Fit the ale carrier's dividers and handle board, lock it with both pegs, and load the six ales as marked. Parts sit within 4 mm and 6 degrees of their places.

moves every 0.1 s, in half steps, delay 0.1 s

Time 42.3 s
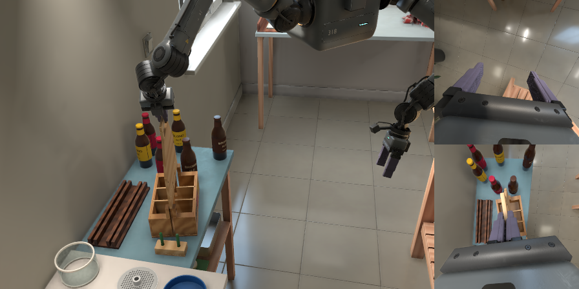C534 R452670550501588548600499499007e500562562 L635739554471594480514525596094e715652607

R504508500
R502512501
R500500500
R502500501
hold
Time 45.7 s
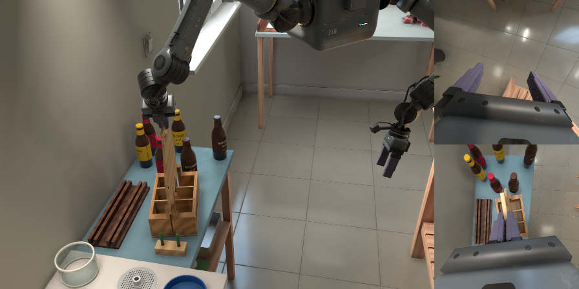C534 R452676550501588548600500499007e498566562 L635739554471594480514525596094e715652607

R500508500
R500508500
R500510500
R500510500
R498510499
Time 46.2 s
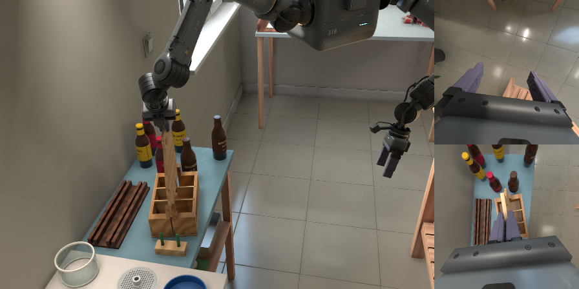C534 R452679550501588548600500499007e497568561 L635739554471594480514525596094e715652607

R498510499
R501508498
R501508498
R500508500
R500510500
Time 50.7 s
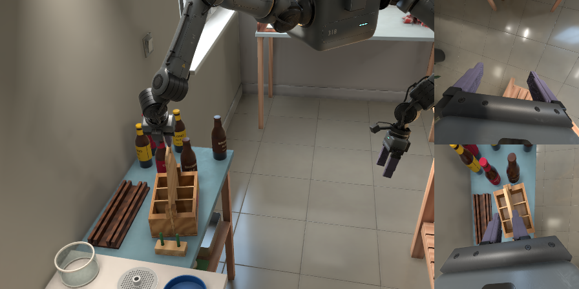C534 R449690545498591542599508487029e491576561 L635739554471594480514525596094e715652607

R441526449473544537500e476528512
R449546450472544538500
R460560448472544538500
R477572448471546536500
R492576450471544536500
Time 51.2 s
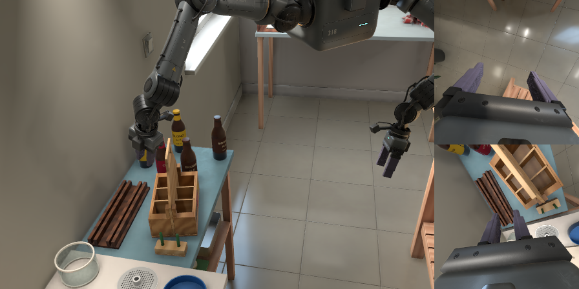C534 R435698531479595522577530444029e484585565 L635739554471594480514525596094e715652607

R506572451474540535500
R516566455476538534500
R518560460478534530500
R515552467479532526500
R513546473482530525500
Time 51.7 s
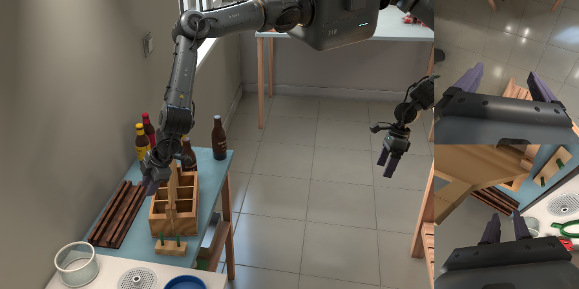C534 R437717518457589512539531413029e479610566 L635738554471594480514525596094e715652607

R521552469482530525500e525640512
R533560455477536532500e551628485
R539566449473542537500e572618470
R543564446472542538500e581604467
R537556454476538534500e576578472
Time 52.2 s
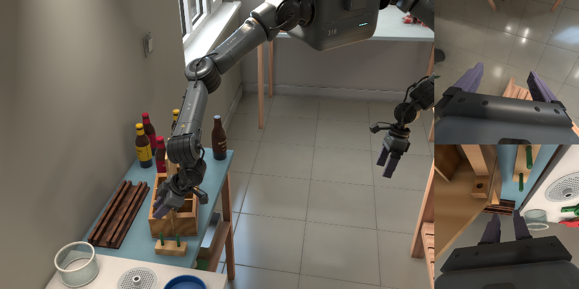C534 R445734506436576514494514401029e492653565 L635738554471594480514525596094e715652607

R525538469482528525500e555550481
R512518481487518516500e531526491
hold
R498500495499500504500
R497500497499498502500
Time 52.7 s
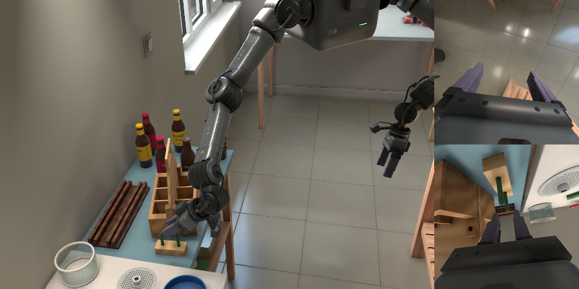C534 R450742501428567520474500404029e501660562 L635738554471594480514525596094e715652607

R501500498
hold
R496504500
R483516504
R472526506
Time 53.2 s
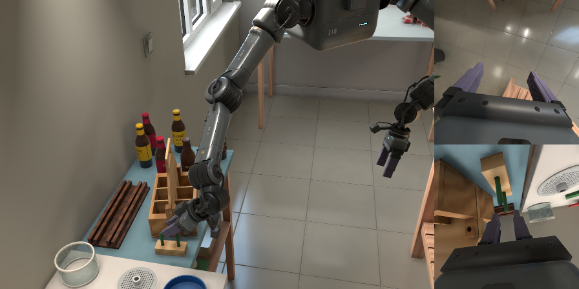C534 R449742501427566519474500403029e501660562 L635739554471594480514525596094e715652607

R469530507
R474526505
R488514504
hold
R498498499
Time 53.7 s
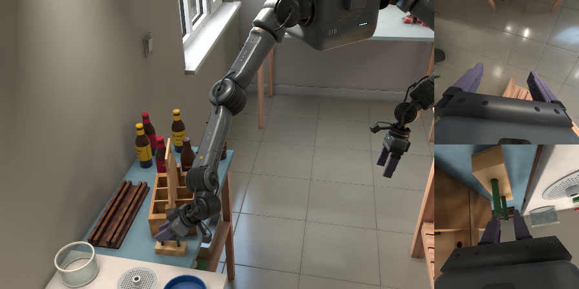C534 R443749502427566519474500403029e504660560 L635739554471594480514525596094e715652607

R498498499500500500470
hold
hold
hold
hold
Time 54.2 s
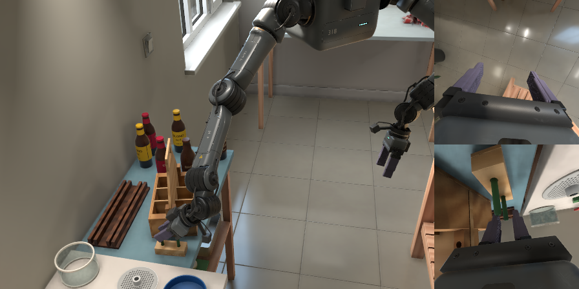C534 R443748502427566519474500403020e504660560 L635739554471594480514525596094e715652607

hold
hold
hold
R500484500
R500466500
R500454500503496499500
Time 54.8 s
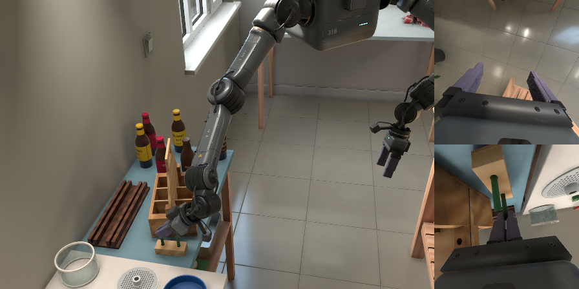C534 R443746502427566519475500403008e502660561 L635739554471594480514525596094e715652607

R503450499509490499500e472490521
R508454497525476497500e482492512
R517462494539464494500
R527472491545456494500
R536480490547454495500
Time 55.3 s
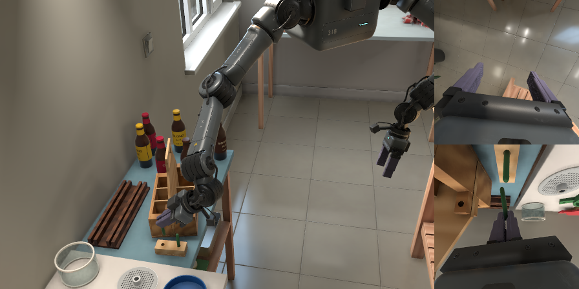C534 R446734501426565517497521402008e496657565 L635739554471594480514525596094e715652607

R540484492547454495500
R540488492548454493500
R538490496548454493500
R539490498547454495500
R540492503545454494500
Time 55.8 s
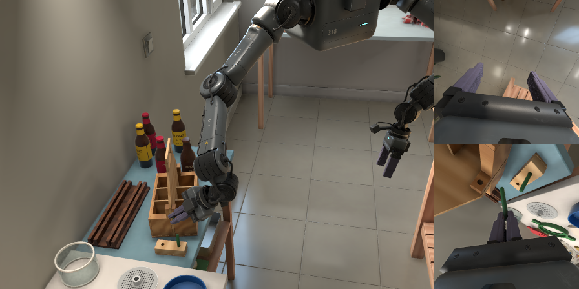C534 R456730499423563511539560430008e497656563 L635739554471594480514525596094e715652607

R538494508546454492500e503516514
R531494514548454493500e503528525
R529498518547454495500e507534531
R529498520547454495500e511544543
R525500525547454495500e512550552
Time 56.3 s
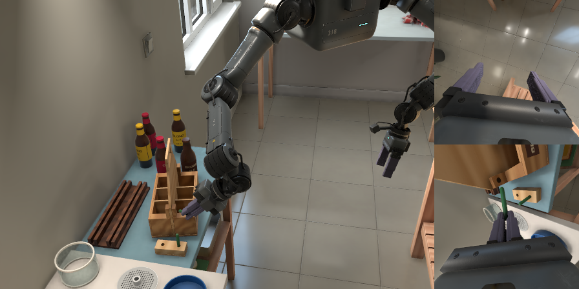C534 R466728502423564504563576486008e497661568 L635738554471594480514525596094e715652607

R521504530547454495500e509542553
R519508529547454495500e507534548
R518510526547452495500e506526541
R518514526547452495500e503520536
R516518525548454493500e502514533
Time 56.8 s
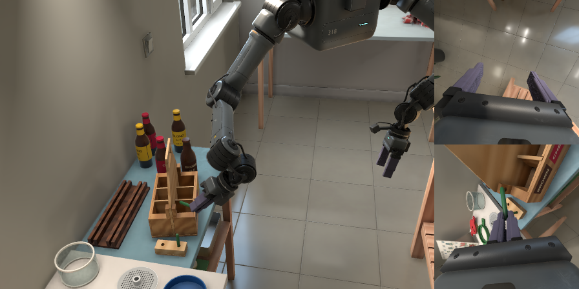C534 R472730510426568500559565548008e500672581 L635739554471594480514525596094e715652607

R516520525548454493500e500510528
R517522524548452493500e499508523
R514524520545452494500e496504520
R512526518545454494500e496504516
R511524517545454494500e499502513
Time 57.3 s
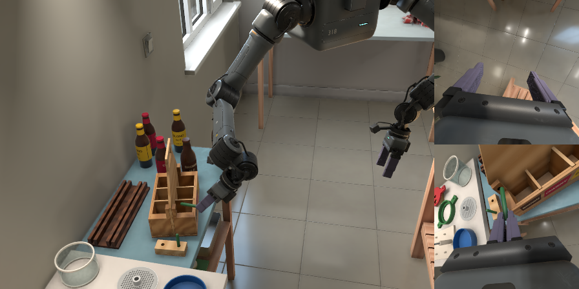C534 R476736516431572499529529591008e500675588 L635739554471594480514525596094e715652607

R508520512541460494500e496498509
R501516509532468495500e495496507
R494510504519480497500e492494505
R489502500509492499500e492494505
R489500500e494494504
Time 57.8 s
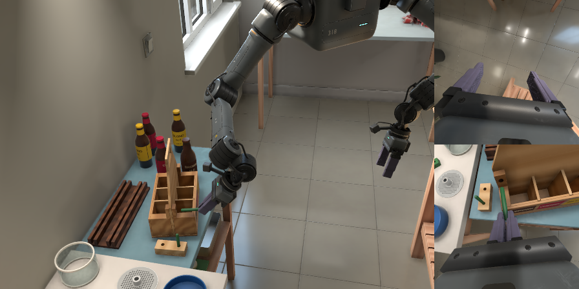C534 R476740519434575501502500600008e498674591 L635738554471594480514525596094e715652607

R494500500e494496504
R494500500e493498506
R496500500e495498507
Re497498503
R498500499
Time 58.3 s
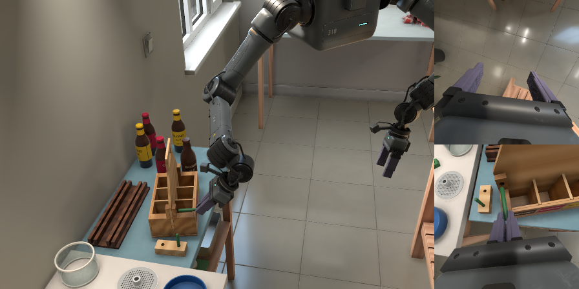C534 R475740519434575502502499600008e497673592 L635739554471594480514525596094e715652607

hold
hold
R499498502
R497498503
R494498504502500501500e501504509
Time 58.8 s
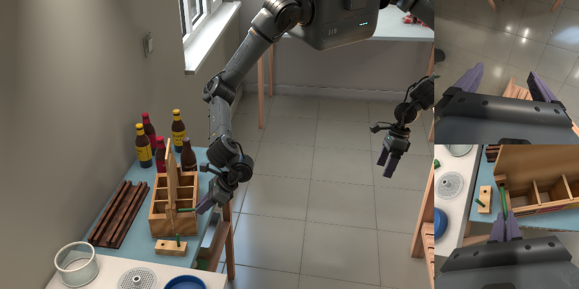C534 R474740519434575501502500600008e497673592 L635739554471594480514525596094e715652607

R491498501e499504508
R491500501
R489500500
R489500500
R491500501
